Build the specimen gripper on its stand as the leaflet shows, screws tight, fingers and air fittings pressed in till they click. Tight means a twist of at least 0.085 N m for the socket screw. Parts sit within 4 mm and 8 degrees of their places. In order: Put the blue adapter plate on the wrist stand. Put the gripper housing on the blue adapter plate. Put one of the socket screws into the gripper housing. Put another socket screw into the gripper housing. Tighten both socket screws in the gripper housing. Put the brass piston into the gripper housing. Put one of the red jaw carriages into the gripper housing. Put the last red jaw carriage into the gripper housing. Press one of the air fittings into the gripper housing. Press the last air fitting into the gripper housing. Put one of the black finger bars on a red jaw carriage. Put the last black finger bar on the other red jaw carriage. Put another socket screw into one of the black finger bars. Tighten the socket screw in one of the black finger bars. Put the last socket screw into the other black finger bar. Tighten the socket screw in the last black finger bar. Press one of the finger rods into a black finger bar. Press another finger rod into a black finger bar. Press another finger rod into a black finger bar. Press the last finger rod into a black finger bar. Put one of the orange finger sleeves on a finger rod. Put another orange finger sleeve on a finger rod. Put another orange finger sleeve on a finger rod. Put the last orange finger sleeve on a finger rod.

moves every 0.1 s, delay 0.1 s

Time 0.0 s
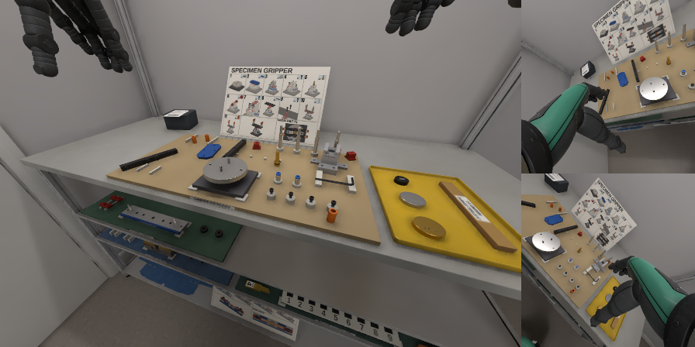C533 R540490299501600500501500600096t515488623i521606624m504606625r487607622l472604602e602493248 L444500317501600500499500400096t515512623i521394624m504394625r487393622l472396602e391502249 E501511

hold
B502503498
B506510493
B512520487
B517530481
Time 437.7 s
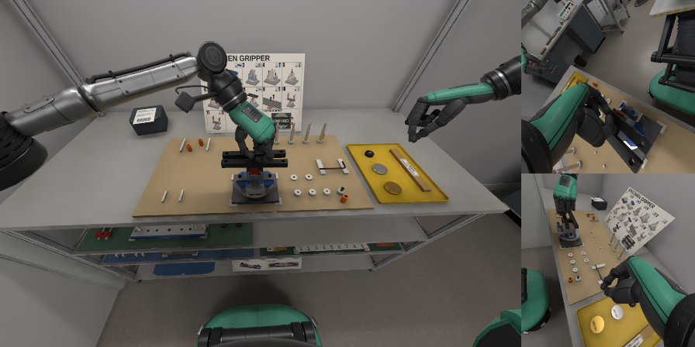C548 R593562336476594476426498567000t510545623i522548623m506544569r490541561l479540555e625525252 L497575329499600501410499543000t518464607i519445608m507456566r490458559l478459553e414533289 E497540

L499501500499501500500t500503500i500497500
Lt500504500i500497500
L499500500500489500500i500497500e490495495
L499500500500465501500t500501500
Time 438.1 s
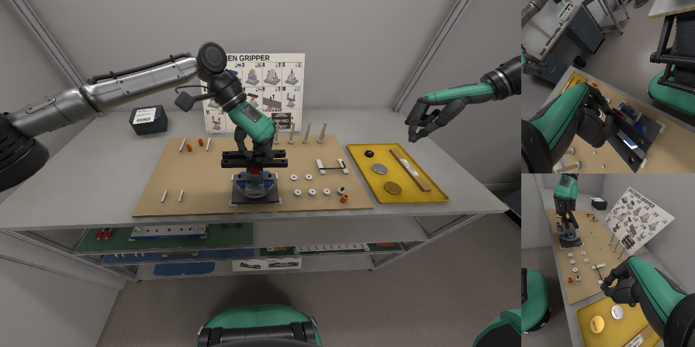C548 R593562336476594476426499567000t510545623i521548624m506544569r490541561l479540555e625525252 L497575329499600501410499544003t518467606i519442608m507456567r490459559l478459553e414533289 E497540

L498499499500450500500t500499500i499497500m500500503r500500502l500501502
L498499498501450499500m500501505r500500503l500501504e470477479
L498499499501453499500m500500505r500500504l500500503
L499499499501454499500m500500504l500500503
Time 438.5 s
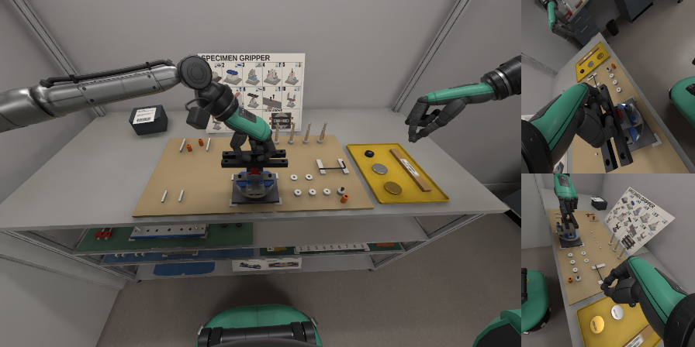C548 R593562336476594476426499567000t510545623i521548624m506544569r490541561l479540555e625525252 L496576329498600500401498484005t518467606i518439608m507456570r490459561l478460555e403527282 E497540

L500500499501455499500i500501499r500500502e498474493
L500499499501455499500r500500502e506471498
L499499498500454500500l501500501
Ri501500500 L499499498500453500500m499500501r500501502l501501502
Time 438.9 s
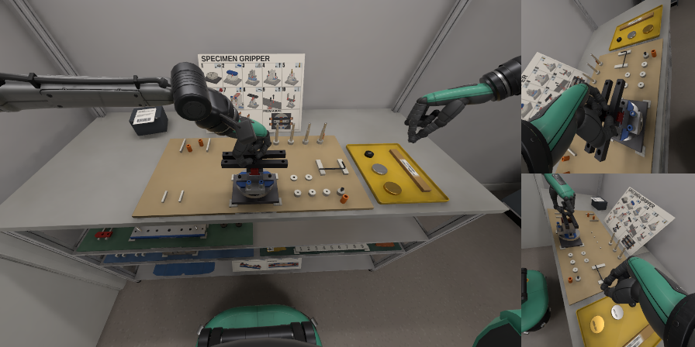C548 R593562337476594476426499567000t510545623i521548624m506544569r490541561l479540555e625525252 L496576329499600499433499426005t518467606i518439608m507457573r490459564l478460558e401515279 E497540

L500499499501449500500l501501501e533484515
L501499499501444500500m500500501
L501499499501441501500e551488520
L501499499500440501500
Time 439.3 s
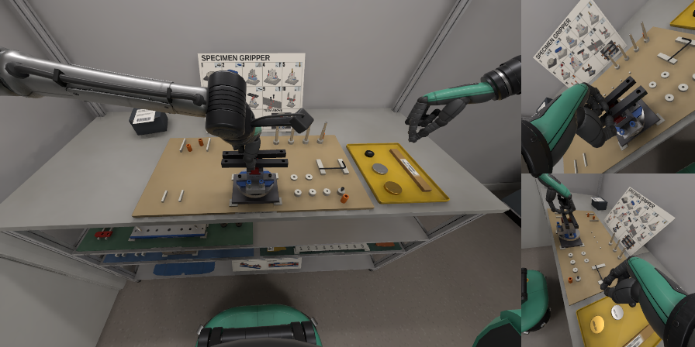C548 R593562336476594476426499567000t510545623i522549624m506544569r490541561l479540555e625525252 L496575328501600499502499400004t518467606i518439608m506457574r490460566l479461559e414509284 E497540

Ri499500500 L501499499500440501500e553501516
L502500498500440501500
L502499498500456501500t500495500i501505500
L500499498499480501500
